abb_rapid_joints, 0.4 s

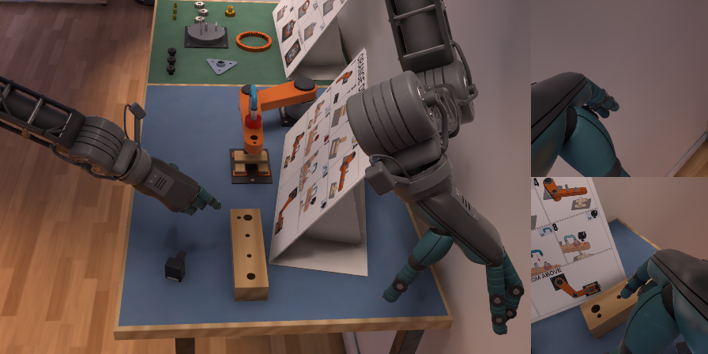R joints 24 54 -92 118 54 -20 27, 147 -29 890, -56 40 -72, 68 72 -13, 52, tips 15 1 125, 15 93 126, 6 44 74, -10 40 66. L joints 30 19 -28 105 -9 -109 92, 585 240 1116, 26 -9 -96, -37 -93 -1, 96, tips 15 12 123, 21 -106 124, 4 -106 125, -13 -107 122. Torso joints 530. Camera 957 -28 1628, -75 11 -65, 9 99 7
T_ROB_R: MoveAbsJ [23.9,53.9,-91.6,117.7,54.4,-19.9,27.4], vmax, fine, tool0;
T_ROB_R: g_MoveTo 52.2;
T_ROB_R: Set_thumb [14.8,0.9,124.7];
T_ROB_R: Set_index [14.7,92.6,125.5];
T_ROB_R: Set_middle [6.2,43.6,73.9];
T_ROB_R: Set_ring [-9.8,40.1,65.8];
T_ROB_L: MoveAbsJ [29.5,19.3,-28.3,104.6,-9.1,-109.0,91.5], vmax, fine, tool0;
T_ROB_L: g_MoveTo 96.0;
T_ROB_L: Set_thumb [15.0,12.0,123.1];
T_ROB_L: Set_index [21.1,-105.7,124.2];
T_ROB_L: Set_middle [4.0,-106.2,125.3];
T_ROB_L: Set_ring [-12.6,-106.9,121.5];
Set_torso [530.1];

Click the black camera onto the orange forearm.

T_ROB_R: MoveAbsJ [35.9,51.4,-99.7,108.1,101.0,-19.4,-13.6], vmax, fine, tool0;
T_ROB_R: g_MoveTo 52.3;
T_ROB_R: Set_thumb [14.7,1.0,124.7];
T_ROB_R: Set_middle [6.2,43.2,73.7];
T_ROB_R: Set_ring [-9.8,40.1,65.9];
T_ROB_L: MoveAbsJ [29.5,19.3,-28.3,104.7,-9.1,-109.0,91.5], vmax, fine, tool0;
